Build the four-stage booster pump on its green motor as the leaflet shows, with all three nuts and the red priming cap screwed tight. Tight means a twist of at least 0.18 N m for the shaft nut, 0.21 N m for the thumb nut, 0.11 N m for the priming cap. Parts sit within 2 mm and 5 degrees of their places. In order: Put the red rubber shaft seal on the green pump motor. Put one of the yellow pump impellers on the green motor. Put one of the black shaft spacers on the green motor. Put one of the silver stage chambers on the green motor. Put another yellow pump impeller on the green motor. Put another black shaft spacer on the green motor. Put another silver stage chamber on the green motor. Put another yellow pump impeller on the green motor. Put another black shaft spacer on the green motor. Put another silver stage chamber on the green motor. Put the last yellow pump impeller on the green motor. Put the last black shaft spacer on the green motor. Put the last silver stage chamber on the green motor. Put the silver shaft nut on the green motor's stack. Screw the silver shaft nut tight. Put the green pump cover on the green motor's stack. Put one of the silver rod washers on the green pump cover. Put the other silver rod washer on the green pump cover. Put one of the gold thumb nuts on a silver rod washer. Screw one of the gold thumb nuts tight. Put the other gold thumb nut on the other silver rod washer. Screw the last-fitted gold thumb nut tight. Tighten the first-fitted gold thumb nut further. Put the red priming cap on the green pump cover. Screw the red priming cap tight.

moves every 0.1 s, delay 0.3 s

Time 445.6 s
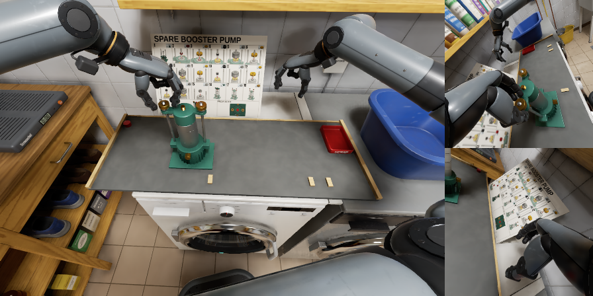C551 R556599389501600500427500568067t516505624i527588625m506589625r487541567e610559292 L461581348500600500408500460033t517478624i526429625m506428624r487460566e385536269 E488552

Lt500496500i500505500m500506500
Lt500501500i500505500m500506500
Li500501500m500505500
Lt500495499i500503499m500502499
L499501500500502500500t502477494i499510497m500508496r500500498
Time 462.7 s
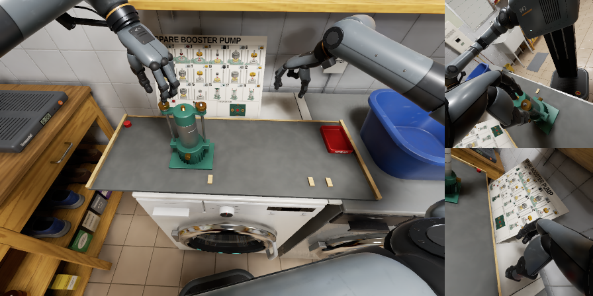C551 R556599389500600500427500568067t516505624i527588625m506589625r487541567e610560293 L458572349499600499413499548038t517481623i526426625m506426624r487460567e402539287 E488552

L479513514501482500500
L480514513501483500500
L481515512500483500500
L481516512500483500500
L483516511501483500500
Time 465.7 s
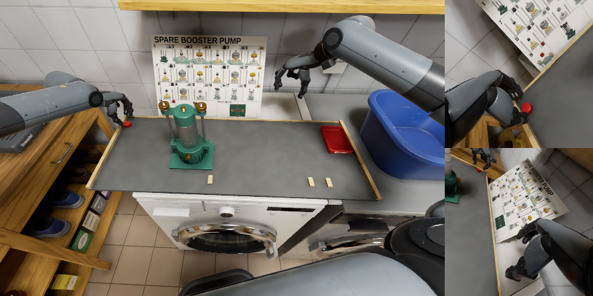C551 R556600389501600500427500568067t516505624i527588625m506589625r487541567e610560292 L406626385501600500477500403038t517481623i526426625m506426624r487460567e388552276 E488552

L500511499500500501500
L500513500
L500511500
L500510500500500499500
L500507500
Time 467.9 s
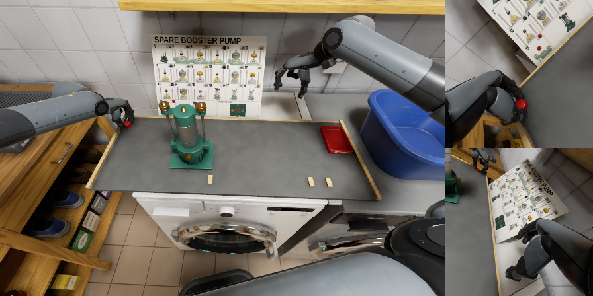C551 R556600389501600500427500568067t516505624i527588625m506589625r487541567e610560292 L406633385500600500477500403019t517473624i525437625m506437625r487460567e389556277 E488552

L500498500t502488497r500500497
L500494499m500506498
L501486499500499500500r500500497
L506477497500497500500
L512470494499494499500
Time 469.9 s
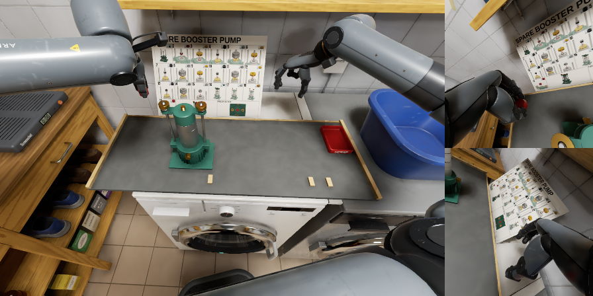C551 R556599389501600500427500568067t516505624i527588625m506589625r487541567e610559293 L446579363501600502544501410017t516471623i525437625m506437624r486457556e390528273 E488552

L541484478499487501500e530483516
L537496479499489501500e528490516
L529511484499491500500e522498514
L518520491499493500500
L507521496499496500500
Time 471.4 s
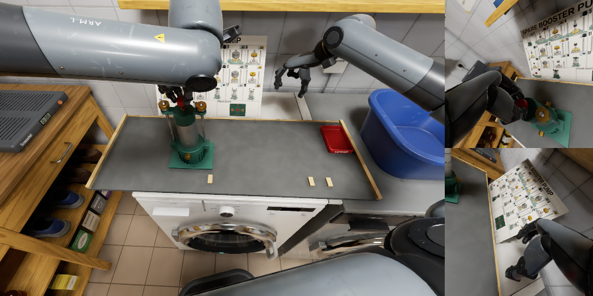C551 R556599389501600500427500568067t516505624i527588625m506589625r487541567e610559292 L474577347500600500573500432018t517471624i525436625m506437625r486457556e411521287 E488552

L500505500t501488497
L500505500
L500504500
hold
L500501500
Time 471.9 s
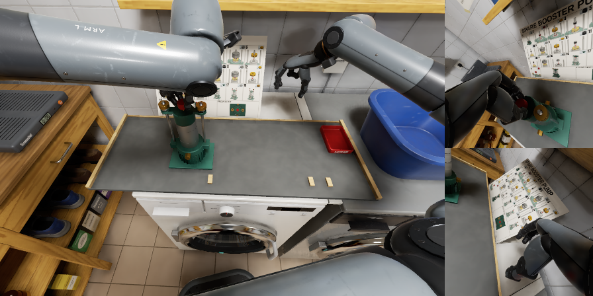C551 R556599389501600500427500568067t516505624i527588625m506589625r487541567e610559293 L474579347500600500573500432018t517471624i525436625m506437625r486457556e411522287 E488552

hold
hold
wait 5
L501499500500520499500t501487497i499509497m500505498
L501499500500540499500e468503481
L500499499500547499500t503485496i499510497m500507497
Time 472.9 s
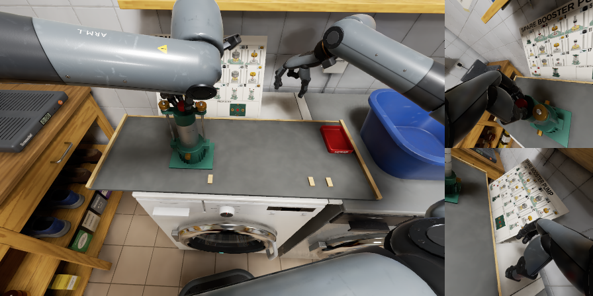C551 R556599389501600500427500568067t516505624i527588625m506589625r487541567e610559293 L474580347500600500573500432018t517471624i525437625m506437625r486457556e411522288 E488552

L500500499500548499500t503482495i499510497m500508497
L501500499500548499500t503481494i499512496e469509474
L501499499500548499500
L500500499500547499500
L500500499500547499500
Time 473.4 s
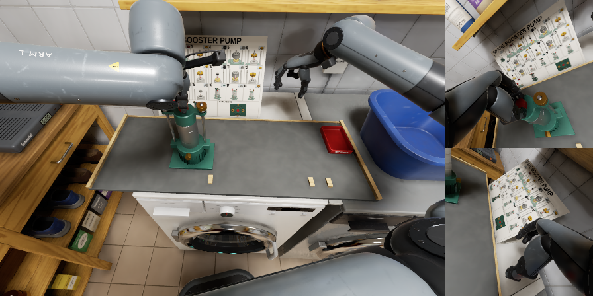C551 R556600389501600500427500568067t516505624i527588625m506589625r487541567e610560293 L474581347500600500517500401017t516471624i525437625m506437624r486457556e397526279 E488552

L500500499500547499500
L500500500501544499500
L501499500501528500500
L501499500500511500500
hold
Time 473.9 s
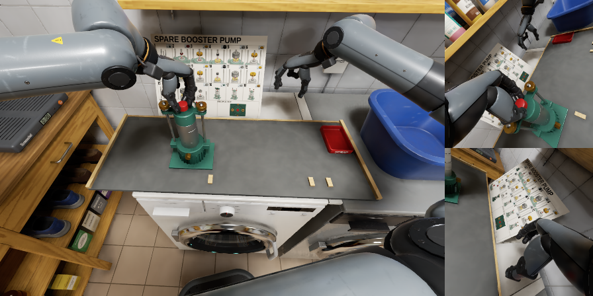C551 R556599389501600500427500568067t516505624i527588625m506589625r487541567e610559292 L473580347500600499434500425017t516471624i525437625m506437624r486457556e388530271 E488552

hold
Lt502484496i499509497m500506498
Lt501494499i500503499m500502499
Lt500501500i500499500m500499500
Lt500501500
L500500499t500501500i500498500m500498500
Lt500501500i500498500m500498500
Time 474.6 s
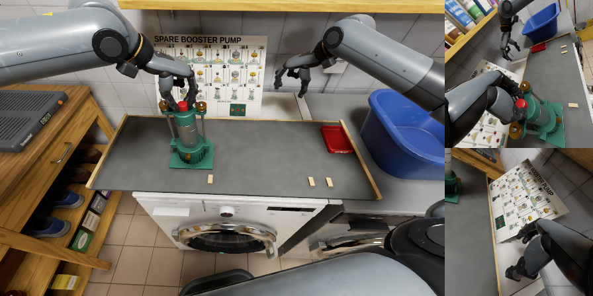C551 R556599389501600500427500568067t516505624i527588625m506589625r487541567e610559292 L474580347501600500417500444018t516472624i525437625m506438625r486457556e388533272 E488552

Lt500504500i501494500m500494500r500500501
Lt501505499i501494500m500494500r500501505
Lt501503500
Lt501500500r500501505
L500500500500498500500t500499500r500501505
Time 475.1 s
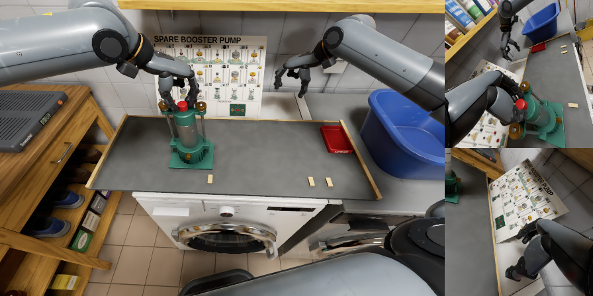C551 R556599389501600500427500568067t516505624i527588625m506589625r487541567e610559293 L473580347501600500417500444027t516476624i525432625m506433625r486457557e388533272 E488552

L500500500500483500500r500501505
L500500500500466501500r500501504e500485493
L500499499500457501500
L501499499501455500500
L501500500501454500500
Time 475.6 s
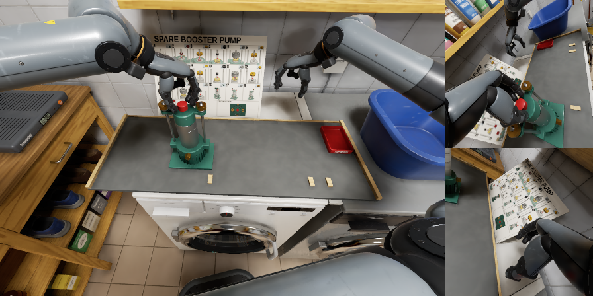C551 R556599389501600500427500568067t516505624i527588625m506589625r487541567e610559292 L473581347500600499429500430031t517477624i526429625m506429625r487459565e388532271 E488552

L501500501500453501500e521490519
L501501501500452501500
L501500501501452501500e533488525
L501500501501452501500
L500500501500453501500
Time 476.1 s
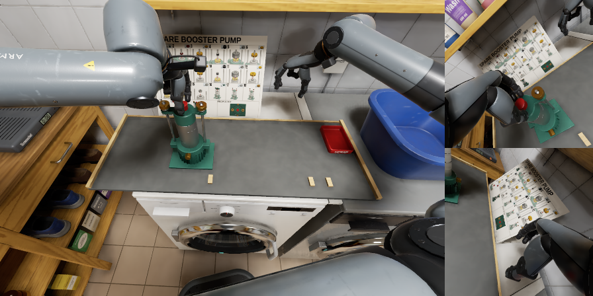C551 R556599389501600500427500568067t516505624i527588625m506589625r487541567e610559293 L474580347501600499506499400031t517477624i526429625m506429625r487460567e394526275 E488552

L500500500500467501500
L500500499500485502500
hold
L499499499
hold
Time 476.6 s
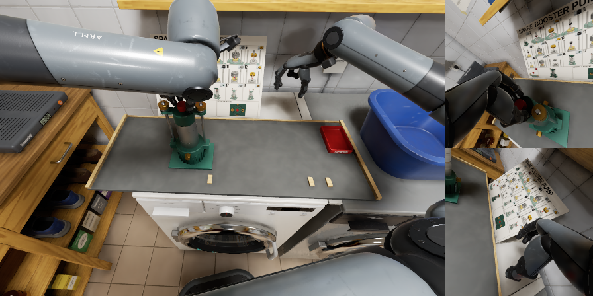C551 R556600389501600500427500568067t516505624i527588625m506589625r487541567e610559292 L474581348501600501572500431031t517477624i526429625m506429625r487460567e410522287 E488552

hold
Lt500496500i500505500m500504500
Lt500495500i499506500m500505500
Lt500495500i499506500m500505500
Lt500496500i499506500m500505500
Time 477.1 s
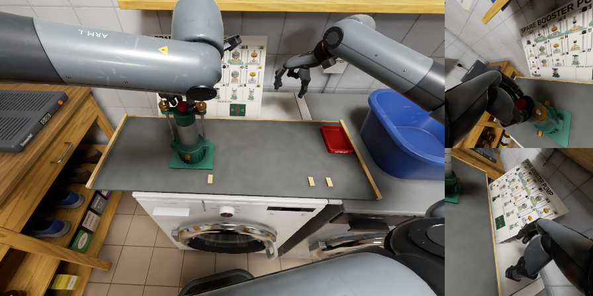C551 R556599389501600500427500568067t516505624i527588625m506589625r487541567e610560292 L474580347499600501573501432031t517477624i526429625m506429625r487460567e411522288 E488552

Lt500501500i499506500m500505500
Li500502500m500505500
Lt500494499i500504499m500502499
Lt501486496i500506497m500504497r500500497
Lt502481495i499508497m500506497
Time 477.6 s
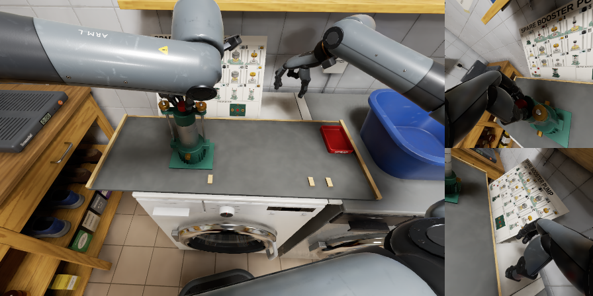C551 R556599389501600500427500568067t516505624i527588625m506589625r487541567e610560292 L474580348499600501573501432020t517474624i525437626m506436625r487460567e411522288 E488552

Lt502483495r500500497
L500500500500502499500i499509497m500507497r500500497
L500500500500507499500m500508497r500500497e495497496
L500499500500515500500r500500497
L500499499500529500500r500500497
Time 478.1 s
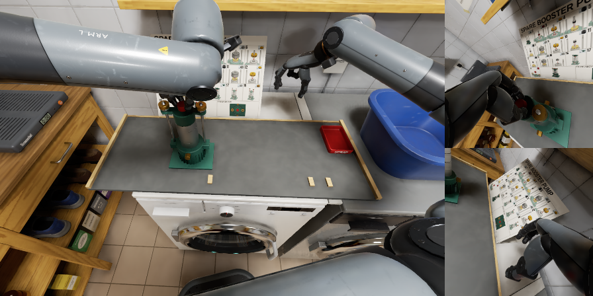C551 R556599389501600500427500568067t516505624i527588625m506589625r487541567e610560292 L474581347499600501573501431017t517471623i525437625m506436625r487460563e411522288 E488552

L500500499500540499500
L500500499500544499500t501483495r500499498e466508476
L500499499500545499500i499510497m500508497r500499498
L500500499500545500500
L500500499500544499500r500499499
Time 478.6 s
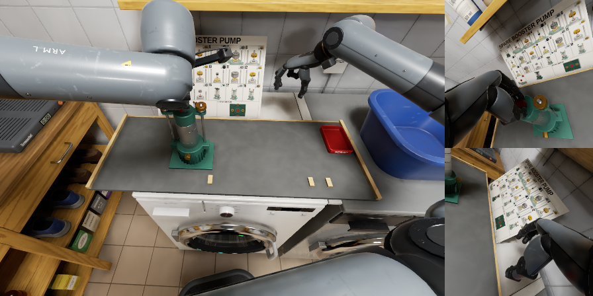C551 R556600389500600500427500568067t516505624i527588625m506589625r487541567e610560292 L474581347500600500532500405017t517471623i525438625m506437624r487460559e402524282 E488552

L499500499499544499500e485506485
L499500499500544499500
L499500500500544499500
L499500500500539499500
L500500500500523499500
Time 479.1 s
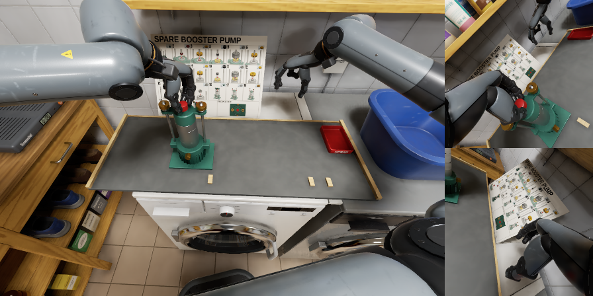C551 R556599389501600500427500568067t516505624i527588625m506589625r487541567e610560292 L474581347500600500450500413017t517471623i525438625m506437624r487458557e389528271 E488552

hold
hold
Lt502484495i499508497m500507497r500499499
Lt501493498i500504499m500503499
Lt500501500i500499500m500499500r500501500
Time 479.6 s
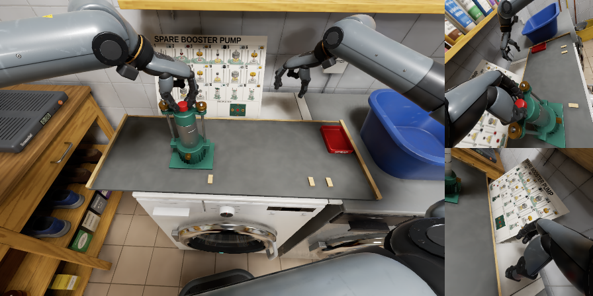C551 R556599389501600500427500568067t516505624i527588625m506589625r487541567e610560293 L474581347501600500417501444017t517471623i525438625m506437624r487458557e388532272 E488552

Li500499500r500501501
Lt500501500i500498500m500498500
Lt500502500i500498500m500498500
Lt500503500i500496500m500496500
Lt500505500i501494500m500495500r500501504
Lt500503500r500501505
Lt500501500r500502506
Lr500501505
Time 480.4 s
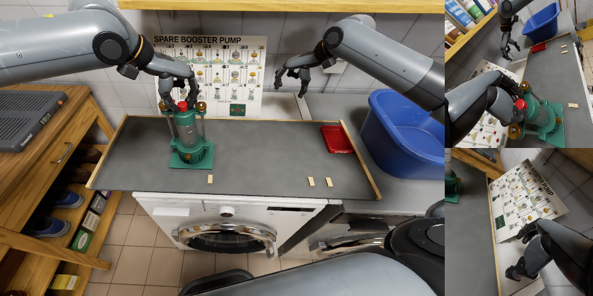C551 R556599389501600500427500568067t516505624i527588625m506589625r487541567e610560293 L474581347501600500418501443025t517475623i525434625m506433624r487458557e388532272 E488552

L499500500500487501500r500500504
L499500500500469501500
L500499499500458500500e503485496
L501499499500455500500r500500501
L501500500500454500500
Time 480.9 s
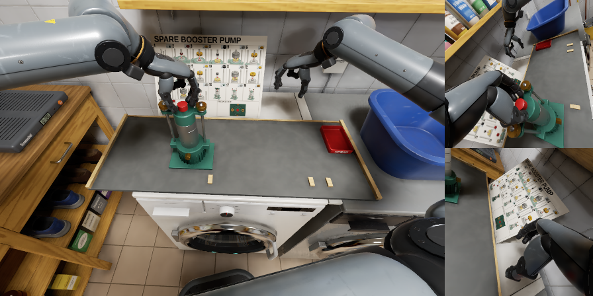C551 R556599389501600500427500568067t516505624i527588625m506589625r487541567e610560292 L473581347500600500426500432031t517477623i526430625m506430625r487460565e388531271 E488552

L501501501500453501500
L501500501501452501500e527488522
L501500501501452501500
L500499501500452501500
L500500501500452501500e539492525
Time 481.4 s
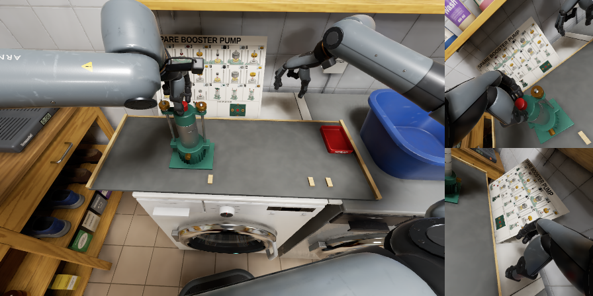C551 R556599389501600500427500568067t516505624i527588625m506589625r487541567e610560293 L474581347501600499503499400031t517477623i526430625m506430625r487460567e393526274 E488552

L500500500500463502500
L500500499500482502500
hold
hold
hold
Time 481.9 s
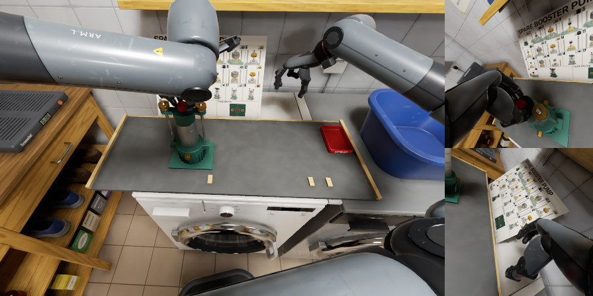C551 R556599389501600500427500568067t516505624i527588625m506589625r487541567e610559292 L474581347500600501572500431031t517477623i526430625m506430625r487460567e410521286 E488552

hold
Lt500495500i500505500m500505500
hold
Li500505500m500505500
Lt500496500i500505500m500505500
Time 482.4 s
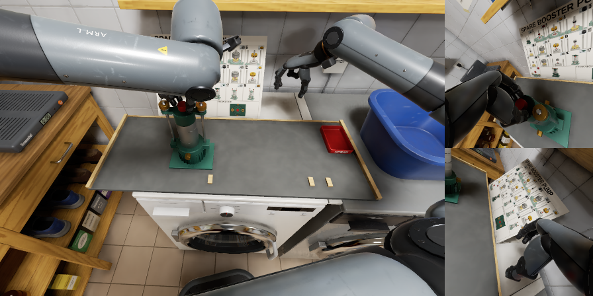C551 R556599389501600500427500568067t516505624i527588625m506589625r487541567e610560292 L474581347500600501573501431030t517477623i526430625m506430624r487460567e412521287 E488552

Lt500501500i500505500m500505500
Lt500501500i500501500m500501500
Lt500493498i500503498m500502498r500500499
Lt501485496i500505498m500505497r500500497
Lt502480495i499508498m500508497
Lt502483495i499508498r500500497
L500500501500503500500t502483495i499509497m500508497r500500497
